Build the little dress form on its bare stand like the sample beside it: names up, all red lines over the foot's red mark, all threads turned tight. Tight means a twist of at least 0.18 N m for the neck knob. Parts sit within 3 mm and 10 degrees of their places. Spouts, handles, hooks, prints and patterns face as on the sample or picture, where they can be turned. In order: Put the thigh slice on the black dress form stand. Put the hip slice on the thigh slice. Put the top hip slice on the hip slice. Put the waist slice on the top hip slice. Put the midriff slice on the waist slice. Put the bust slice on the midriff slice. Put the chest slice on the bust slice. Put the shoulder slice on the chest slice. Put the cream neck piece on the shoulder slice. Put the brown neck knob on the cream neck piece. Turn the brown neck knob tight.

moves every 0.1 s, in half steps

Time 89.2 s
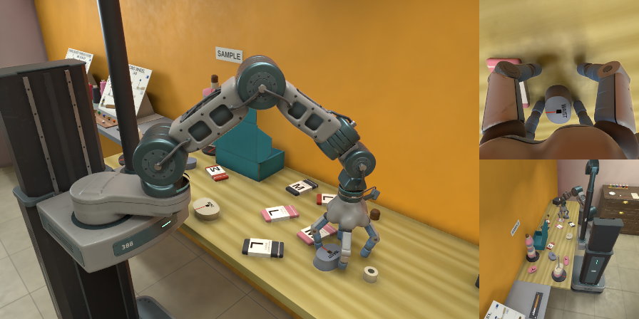C526 R568656431500600500478500402088t500447657i554500658m500555658r445500658e512545428

R500500500t500512500i488500500m500488500r512500500
Rt500511500i488500500m500500499r500500499
Rt500504499i492500498m500490498r510500498
Rt500510496i480500493m500474493r526500493
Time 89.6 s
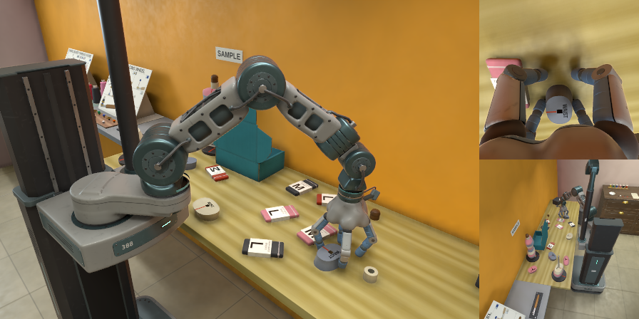C526 R568656431500600500478500402073t500459657i542500658m500551658r449500658e512545428

Rt500518492i468500485m500459485r541500485
Rt500520492i468500485m500456483r543500483
Rt500513495i480500490
Rt500503499i496500499m500458484r541500484
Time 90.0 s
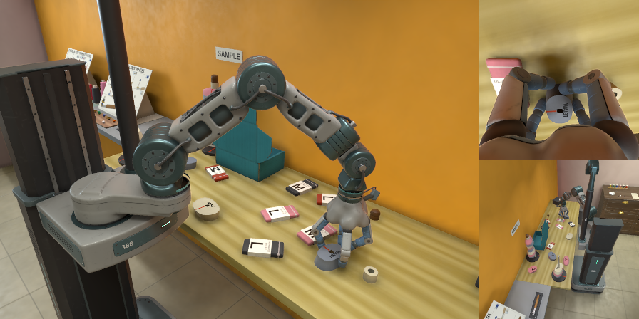C526 R568656431500600500478500402051t500478649i510500644m500549657r452500657e512545428

R500492500t500495503i508500506m500463487r536500487
R500478500t500482508i531500514m500489500r510500500
R498462501m500487500r512500500
R498448501t500488505i521500508m500485500r514500500
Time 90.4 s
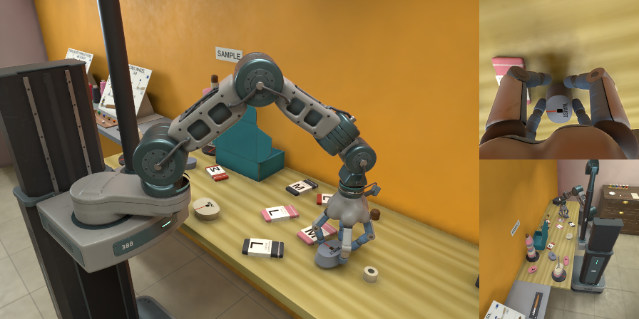C526 R568651431500600500478500402066t500465656i531500655m500550659r451500658e510542428

R493440507500490500500m500482499r517500499
R485436520500478500500m500480497r519500498
R476434535500464500500m500478495r520500496
R468432548500452500500m500476494r522500495
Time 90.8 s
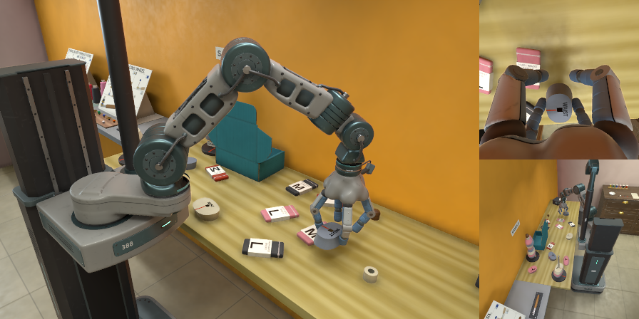C526 R566639434501600500489500401070t500461657i539500657m500550660r451500660e503535430

R464432553500444500500m500474493r524500494
R461432555498440501500m500473493r526500493
R459434556500440503500m500471492r527500492
R460434558500440503500m500470491r529500491
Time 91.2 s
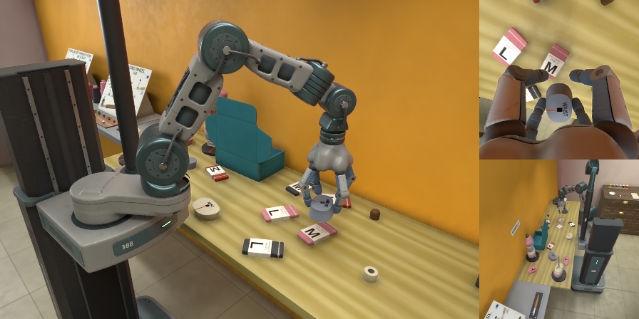C526 R557623447501600500537500407069t500461657i539500657m500549660r451500660e492527433

R461434555501440502500m500468490r530500490
R459436556501440502500m500466488r532500489
R460436558498440501500m500465487r533500488
R462436557498440501500m500464486r535500487
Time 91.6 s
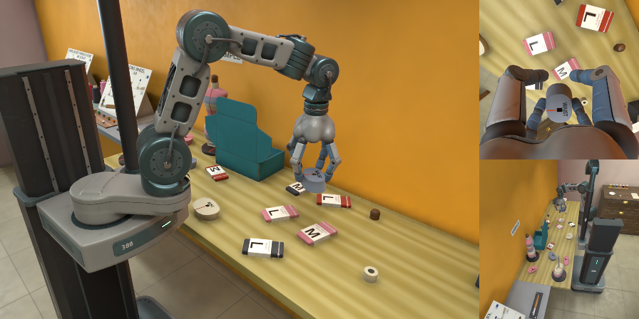C526 R548609459501600500574499433068t500461657i539500657m500548659r451500659e482522435

R462436557501440502500m500462486r536500487
R461436555501442502500m500461485r538500486
R464440553498446501500m500459484r539500485
R468448548498452501500m500458483r541500484
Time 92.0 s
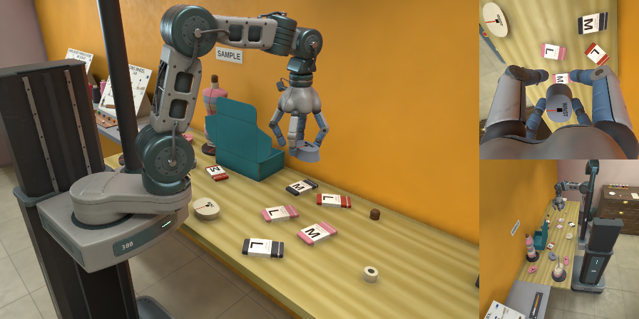C526 R540596469501600500594499466068t500461657i539500657m500548659r452500659e476520437

R477458536500462500500m500457482r542500483
R482470523500474500500m500456482r543500482
R489484513501484502500m500455481r544500482
Rm500454481r545500481
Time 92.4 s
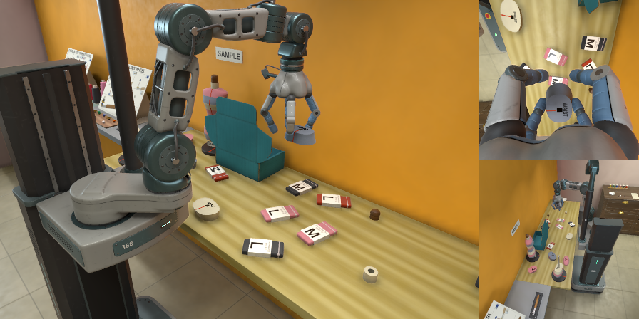C526 R535588477501600500600499493068t500461657i539500657m500548659r452500659e473520439

R502500499m500453480r546500481
Rm500452479r547500480
Rm500451479r548500479
Rr549500479 B498500500
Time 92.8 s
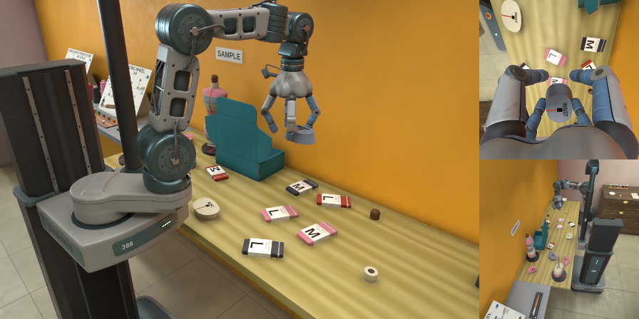C526 R535588477500600500600500493068t500461657i539500657m500548659r452500659e474520438

B493500500
B486500499
B479500497
B472500496
